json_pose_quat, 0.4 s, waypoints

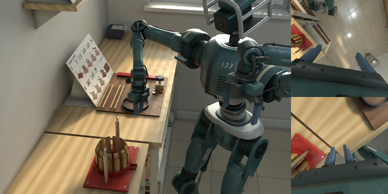R 291 -307 124, 0 0 -100, -97 -25 0, 25. L 334 319 480, 0 0 -100, 0 100 0, 110. Base. Camera 1185 964 1158, -51 -69 -52, -81 59 1
{"right": {"position": [0.291, -0.307, 0.124], "rotation": [0.002, 0.792, -0.611, 0.001], "gripper": 0.025}, "left": {"position": [0.334, 0.319, 0.480], "rotation": [0.000, 0.000, -1.000, 0.000], "gripper": 0.110}, "base": [0.000, 0.000, 0.000]}

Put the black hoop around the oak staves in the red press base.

{"right": {"position": [0.235, -0.411, 0.099], "rotation": [-0.001, 0.795, -0.606, 0.000]}, "left": {"position": [0.334, 0.319, 0.479]}}
